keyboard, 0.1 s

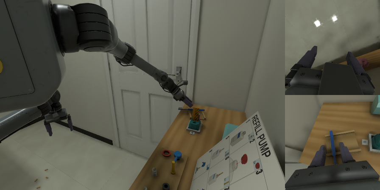R 304 412 875, 72 68 -14, -18 0 -98, 44. L -483 448 672, 0 100 0, 92 0 39, 94. Base. Camera 479, -2 36 93, 100 5 0

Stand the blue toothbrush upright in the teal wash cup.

R> d4 f5 s1
